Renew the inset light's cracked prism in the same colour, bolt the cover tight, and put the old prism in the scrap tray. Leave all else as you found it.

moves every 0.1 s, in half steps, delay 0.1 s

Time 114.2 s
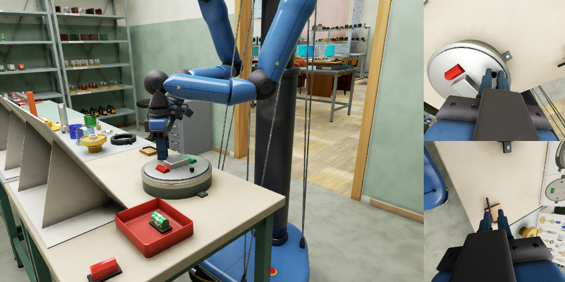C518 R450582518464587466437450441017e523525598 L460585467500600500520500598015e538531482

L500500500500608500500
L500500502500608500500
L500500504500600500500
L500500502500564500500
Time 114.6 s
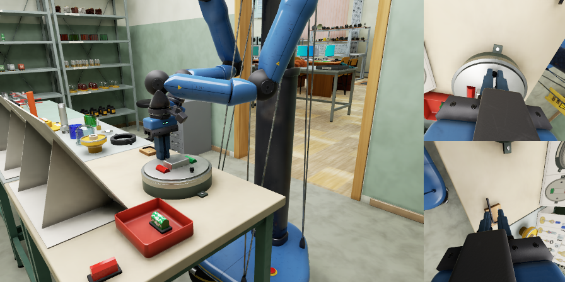C518 R450582517464587466437450441017e523525598 L460585467500600500584500554011e538531482

hold
hold
hold
L502498502500502500513
hold
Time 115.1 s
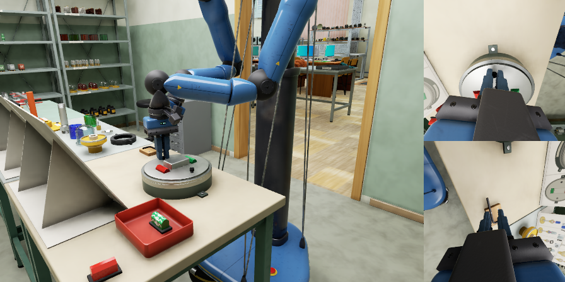C518 R450582518464587466437450441017e523525598 L460585467500600500589500546011e538531482

hold
hold
L500498500
hold
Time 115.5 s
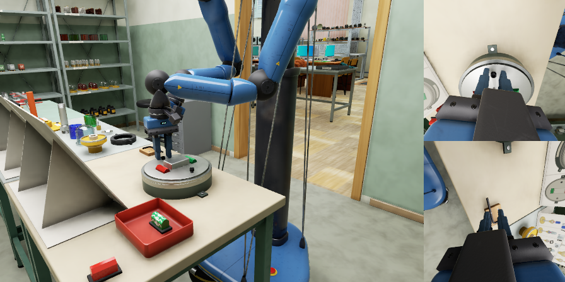C518 R450582518464587466437450441017e523525598 L460585468500600500589500545024e539531482

hold
hold
L500488500500480500500
L500468500500446500500
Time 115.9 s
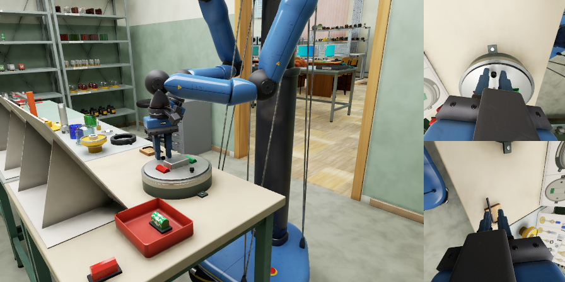C518 R450582518464587466437450441017e523525598 L460585467500600500589500545024e538531482

L504458496500416502500
L513462486500400502500
L523474475500392502500
L533488463502388504500
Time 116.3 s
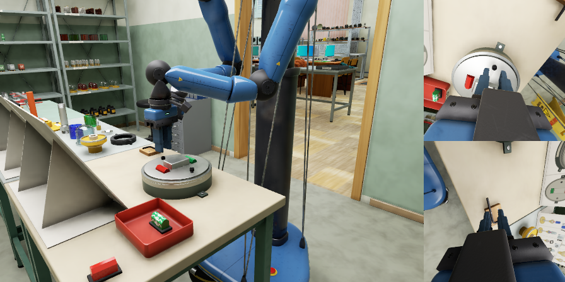C518 R450582518464587466437450441017e523525598 L461576465498600499541501591024e540532482

L540498456502388504500
L542500454502390504500
L542500456502390504500
L540500456502390504500
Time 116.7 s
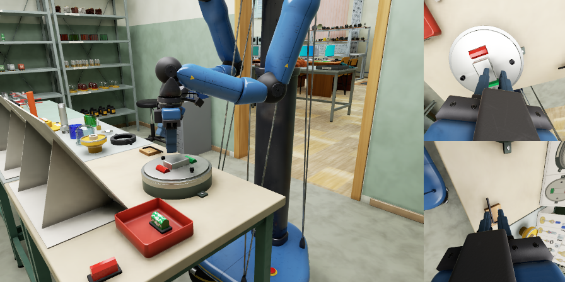C518 R450582517464587466437450441017e523525598 L469576457496600498468500595024e546534481

L540500456504390504500
L542502456504390504500
L540502458504394504500
L536504461504404502500
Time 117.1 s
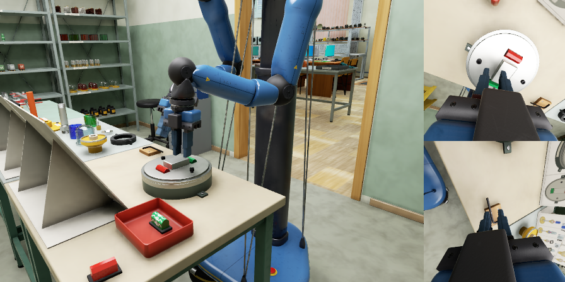C518 R450582518464587466437450441017e523525598 L478576447495600497408496538024e552535480

L525512473504428500500
L514526489504458496500
L506532496504478494500
L502530500504486494500
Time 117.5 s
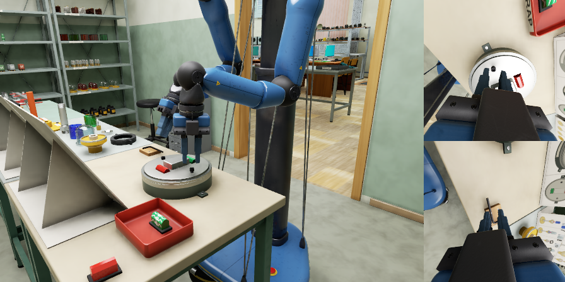C518 R450582518464587466437450441017e523525598 L484580441497600498402497482024e555536480

L500522502502492494476
L500512500
L500504500500526500500
L500500500500574500500
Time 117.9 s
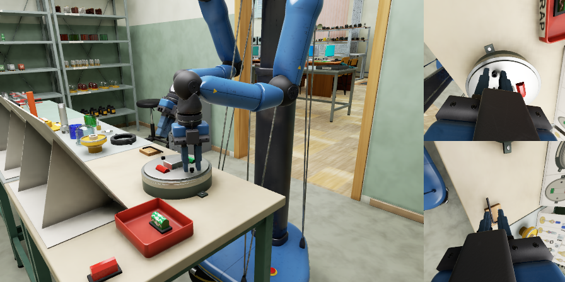C518 R450582518464587466437450441017e523525598 L484584441500600500403500477024e554536479

L500500500500606500500
L500500500500616500500
L500500500500616500500
L500500500500616500500
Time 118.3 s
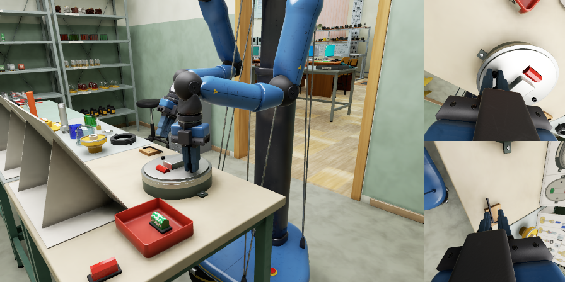C518 R450582518464587466437450441017e523525598 L484584441500600500417500555012e554536479

L500500500500590500510
L500500502500542500503
L500500502500510500500
hold
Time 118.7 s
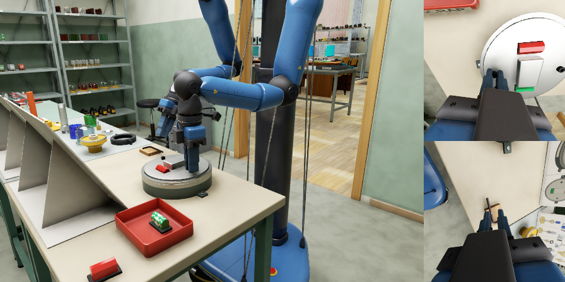C518 R450582517464587466437450441017e523525598 L484584441500600500455500589012e554536479

hold
hold
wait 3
L502498496
L506498492
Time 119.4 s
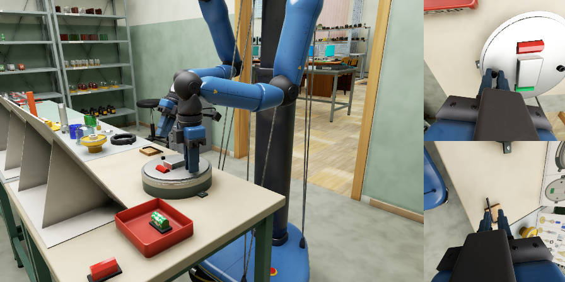C518 R450582518464587466437450441017e523525598 L484584441500600500455500589015e554536479

L516500501
L526500509
L519500515
L501500514
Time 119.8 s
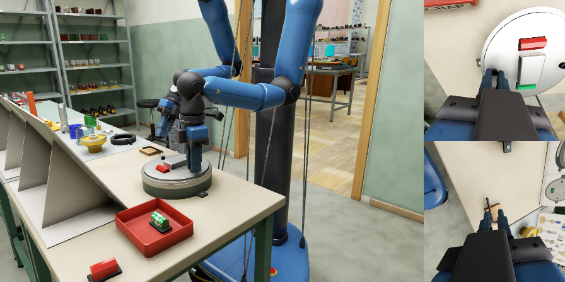C518 R450583518464587466436450441017e523525598 L487584442499600500455500589015e556536480

L470500497
L449500480
L459500476
L491500484
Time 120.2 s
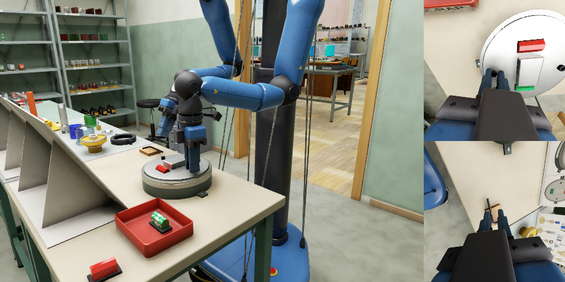C518 R451582517463587466437450441017e523525598 L483584441500600500455500589015e552535478

L528498503
L551498520
L541500526
L507500518
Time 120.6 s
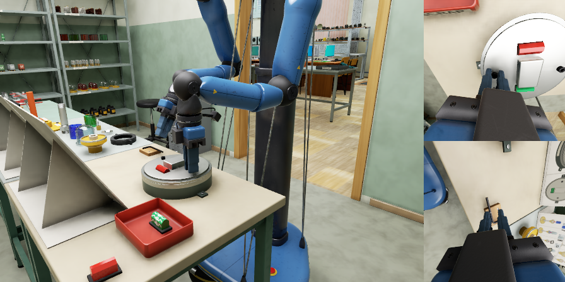C518 R449583518464587466436450441017e523525598 L486584441500600500455500589015e555536480

L468500497
L447502478
L455500474
L491500484
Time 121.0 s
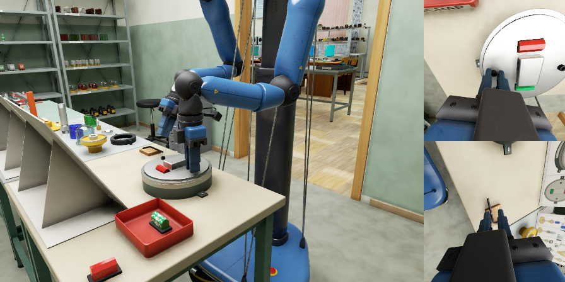C518 R451582517463587466437450441017e523525598 L483585441500600500455500589015e552535478

L530498503
L553498522
L541498526
L509500518
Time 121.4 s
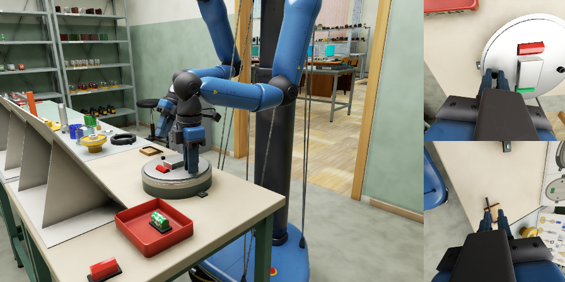C518 R449583518464587466436450441017e523525598 L486585441499600500455500589015e556536480

L468502497
L447502478
L455502472
L489500482
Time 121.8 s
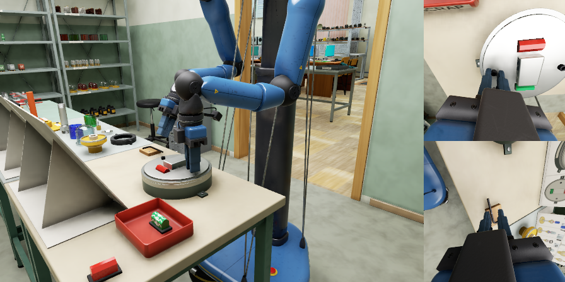C518 R451582517463587466437450441017e523525598 L482585440500600500455500589015e551535477

L530498503
L553498522
L541498526
L509500518
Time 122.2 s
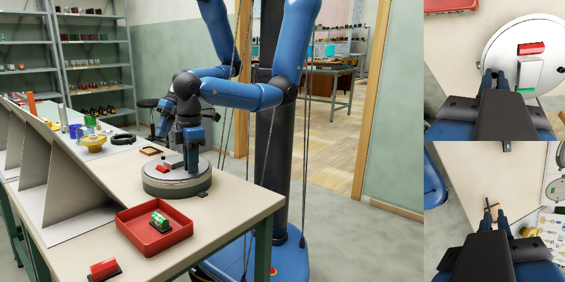C518 R450583518464587466436450441017e523525598 L487585442500600500455500589015e557536481

L468500497
L447502478
L459500474
L491500484
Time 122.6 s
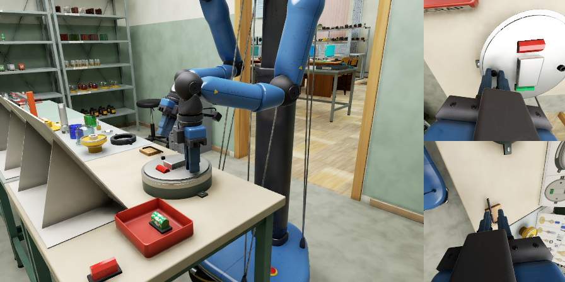C518 R451582517463587466437450441017e523525598 L483585441500600500455500589015e553535478

L530498505
L553498522
L539500526
L507502518
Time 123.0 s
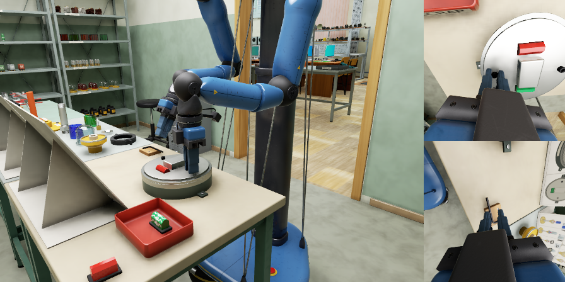C518 R450583518464587466436450441017e523525598 L486585441499600500455500589015e556536480

L468500497
L447500478
L455500472
L489500482
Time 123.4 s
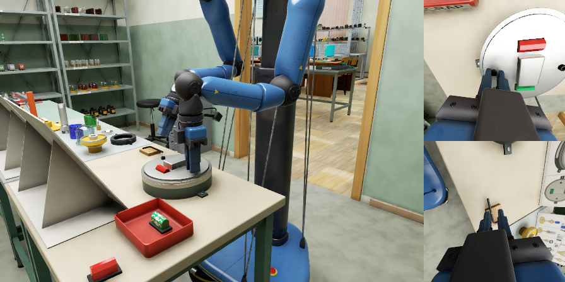C518 R451582517463587466437450441017e523525598 L483585441500600500455500589016e553535478

L528498503
L553498522
L541500526
L505500518
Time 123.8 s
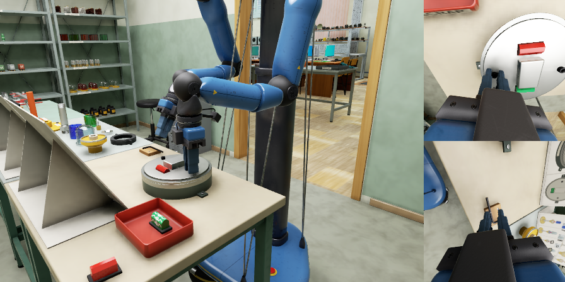C518 R450583518464587466436450441017e523525598 L487585442500600500455500589015e557536481

L468500497
L447500478
L457500474
L491500482
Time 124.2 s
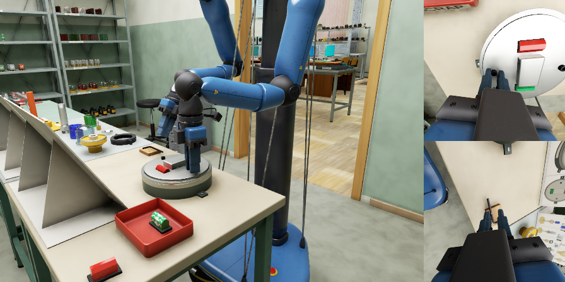C518 R451582517463587466437450441017e523525598 L482585440500600500455500589015e551535477

L530498503
L553498522
L539498526
L507500518
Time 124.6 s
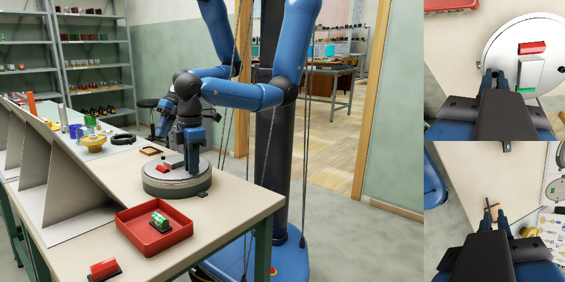C518 R450583518464587466436450441017e523525598 L486585441500600500455500589015e556536480

L482500503
L470502491
L473500485
L477500483498510506485
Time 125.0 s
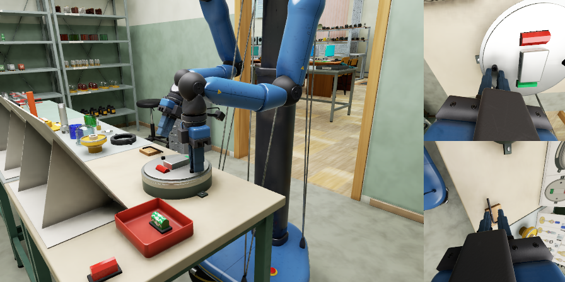C518 R451582517463587466437450441017e523525598 L488585443502600501454500589015e556536480

L490502492500548502500
L498500498500588500500
L500500502500606502500
L500500502500610502500
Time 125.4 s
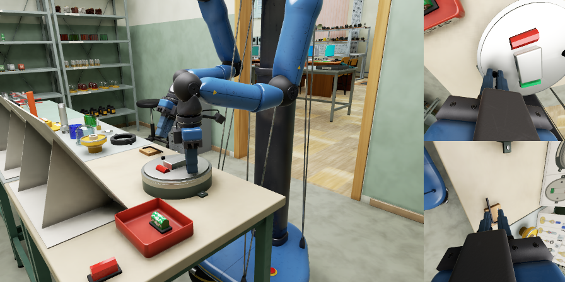C518 R450583517464587466436450441017e523525598 L484585441501600500488500599011e554536479

L500500502500610500500
L498500502500602500500
L498500502502564500500
L500500502500522498500
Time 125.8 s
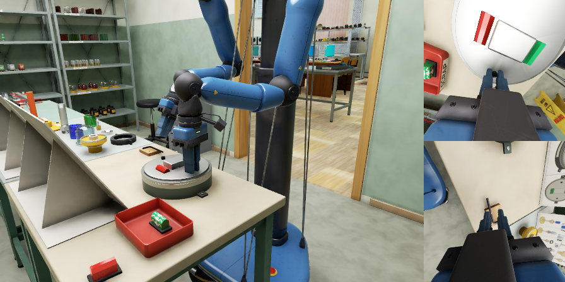C518 R450582517464587466437450441017e523525598 L484585441500600500568500574012e554536479

hold
hold
R502514496 L502498502502500500515
R502530492
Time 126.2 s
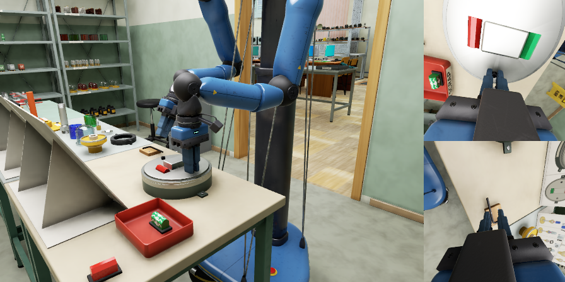C518 R450582518464587466437450441017e523525598 L484585441500600500571500570011e554535479

R502536490 L502498502500498500500
R500536490 L500494502
R498530492 L500474500496490502500
R498524492 L502454496494482506500
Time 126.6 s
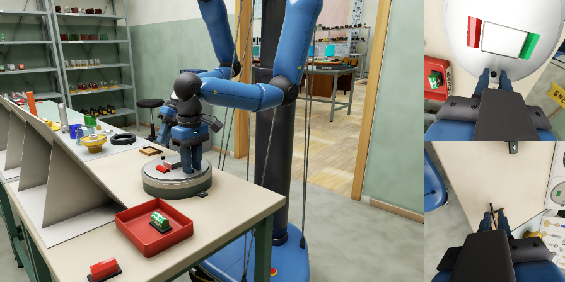C518 R450590515464587466437450441017e520526598 L484585441500600500571500571026e554536479

R498520494500502500500 L519444485490472508500
R496518494 L539442470486464509540
R494514494 L560458458486464511540
R496512496500500500483 L576478449487466514529
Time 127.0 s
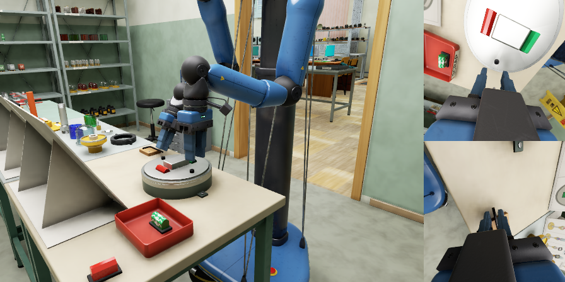C518 R450595514463587466436450442017e518528596 L488573438495600492555510583041e558536481

R498508498 L582486445487466514500
R498506498 L580488443487466514500
L580488443489466514500
L580488445489466516500
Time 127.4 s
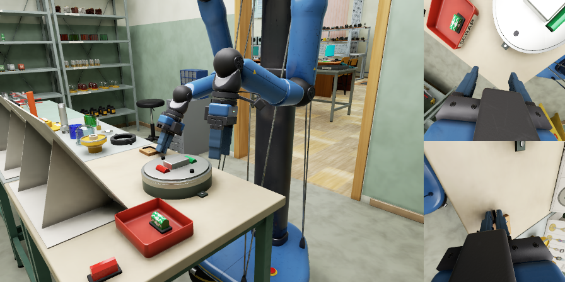C518 R449597513463587466436450442006e517528595 L506569426488597480530522593070e569538487

L576488449489468516500
L570490453491472514500
L556492462492478512500
R500500500 L539494474494484508500
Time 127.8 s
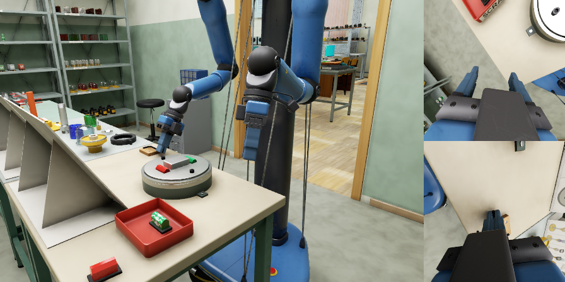C518 R449597513463587466436450442005e517528595 L524566413482593470502531595070e575537496

L521496485
hold
L498500500500498500500
hold
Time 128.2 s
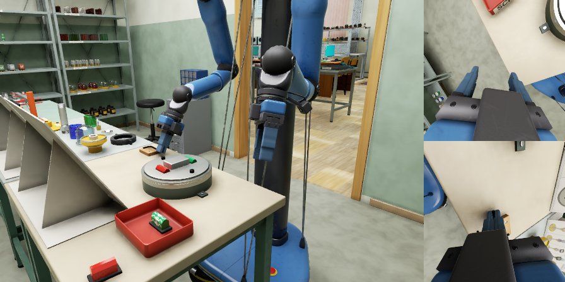C518 R449597513463587466436450442005e517528595 L528565411481592467496533594070e575537496

L500500500
hold
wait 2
L500502498
hold
